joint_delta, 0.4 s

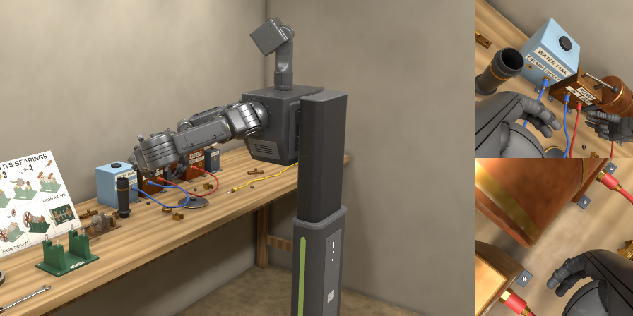R joints 80 16 -103 60 89 -61 139, 624 -40 90, 13 70 -70, 3 -71 -70, 47, tips 13 9 104, 20 68 105, 5 69 105, -8 34 54, -18 33 49. L joints 55 78 -78 115 125 -20 58, 470 191 217, 1 -99 -15, -79 -10 60, 47, tips 13 -10 105, 20 -69 106, 6 -69 105, -8 -34 55, -18 -33 50. Torso joints 756. Base. Camera -979 1661 838, 57 -77 -28, -80 -59 1

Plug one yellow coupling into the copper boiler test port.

R600619478744405477407499t500501500i500501501m500500500r500500501l500500500 L524464469527418536598501t500500500i500500500m499499499r500500499l500500500 B500500500
